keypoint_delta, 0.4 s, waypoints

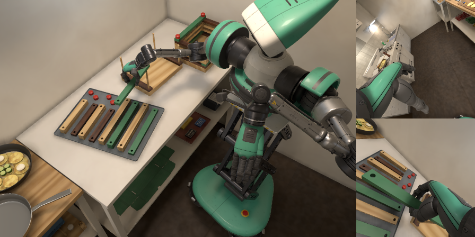R -249 1038 1086, 1 100 0, -91 1 42, 25, tips 15 27 124, 24 67 126, 6 67 125, -10 43 56, -22 42 51. L 160 793 481, 1 100 -1, 31 0 95, 96, tips 15 12 123, 21 -106 124, 4 -106 125, -13 -107 122, -28 -104 102. Base. Camera 1244, -2 77 63, 100 3 0

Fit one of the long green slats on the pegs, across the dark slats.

R475501614485500505514499497t501513497i499492498m500493498r500500500l500500500 L500500500 B500500500
